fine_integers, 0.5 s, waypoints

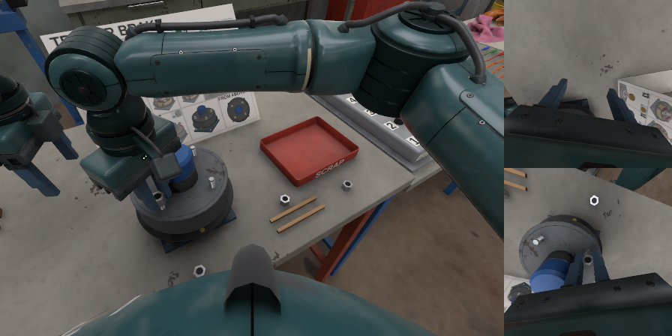R 332 150 130, 0 0 -100, -87 50 0, 18. L 389 337 127, 0 0 -100, 99 10 0, 74. Base. Camera 108 0 451, 66 0 -75, 0 -100 0
33211,15032,13017,-15749,27150,44,1835,38931,33703,12690,21027,23321,-43,7436,0,0,0

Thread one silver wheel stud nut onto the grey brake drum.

33176,15071,11975,-15754,27148,42,1343,38934,33705,12681,21027,23322,-45,7436,14,-1,4
